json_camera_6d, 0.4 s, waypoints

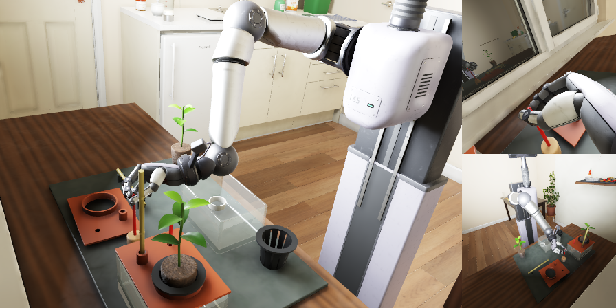R -196 82 730, -53 63 -56, -84 -32 44, 2, tips 18 20 105, 17 34 96, 4 36 95, -7 24 63. Base. Camera 551, 10 -88 -46
{"arm": {"position": [-0.196, 0.082, 0.730], "rotation": [-0.096, -0.706, -0.701, -0.839, -0.322, 0.438], "gripper": 0.002, "thumb": [0.018, 0.020, 0.105], "index": [0.017, 0.034, 0.096], "middle": [0.004, 0.036, 0.095], "ring": [-0.007, 0.024, 0.063]}, "base": [0.000, 0.000, 0.000]}

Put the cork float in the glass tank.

{"arm": {"position": [-0.188, 0.053, 0.721], "rotation": [-0.092, -0.705, -0.703, -0.844, -0.319, 0.431], "gripper": 0.000, "thumb": [0.019, 0.022, 0.105], "index": [0.017, 0.034, 0.096], "middle": [0.004, 0.035, 0.094], "ring": [-0.007, 0.024, 0.064]}, "base": [0.000, 0.000, 0.000]}
